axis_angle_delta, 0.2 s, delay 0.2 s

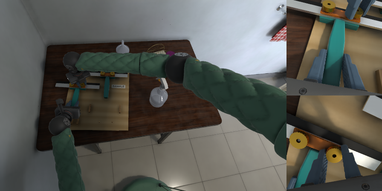R 873 6 50, 0 0 -100, 9 -100 0, 25. L 795 91 29, 69 -44 -58, -53 -84 0, 28. Base. Camera 307 61 906, 34 -34 -88, -53 -84 12

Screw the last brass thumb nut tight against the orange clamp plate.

right position: -0.1 0.1 0.0; rotation: 0.00 0.00 -1.00 53.8; gripper: 0.0
left position: 0.0 0.0 0.0; rotation: -0.60 -0.45 0.65 0.3; gripper: 0.0
base: 0.0 0.0 0.0
